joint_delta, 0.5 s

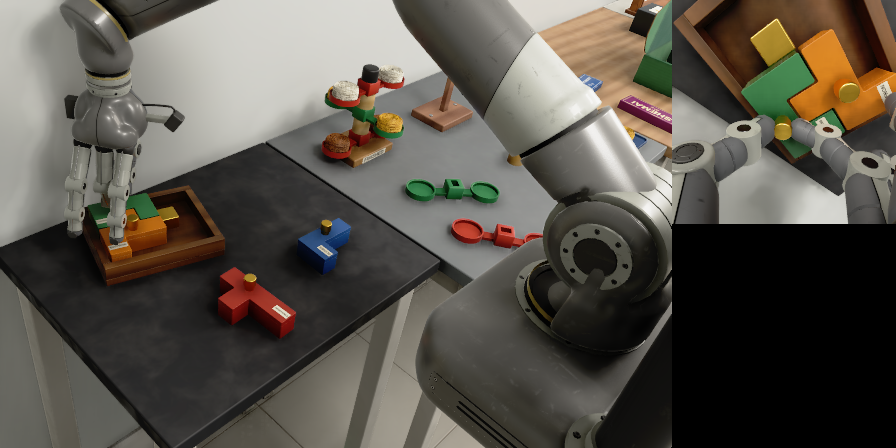R joints -5 54 20 72 -37 69 -121, 701 200 71, -2 1 -100, -64 77 2, 11, tips 0 -19 175, 30 95 176, 0 15 177, -30 95 176. Torso joints 742. Camera -71 608 706, 50 -61 -61, -70 -70 13

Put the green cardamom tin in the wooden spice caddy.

R500500500500500499500511t500494500i500504498m500507500r500504498
